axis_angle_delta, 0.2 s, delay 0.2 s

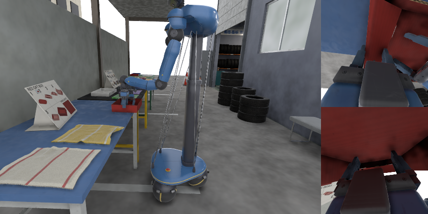R 468 -12 821, 4 67 -74, -100 6 0, 94. L 472 82 854, 0 0 -100, -6 -100 0, 50. Base. Camera 196 1505 1232, -2 -97 -26, -100 1 3

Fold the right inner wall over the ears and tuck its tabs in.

right position: 0.0 0.0 -0.6; rotation: -0.99 0.17 0.01 0.5
left position: 0.1 0.2 -0.7; rotation: 0.23 0.83 -0.50 0.1; gripper: 4.0
base: 0.0 0.0 0.0
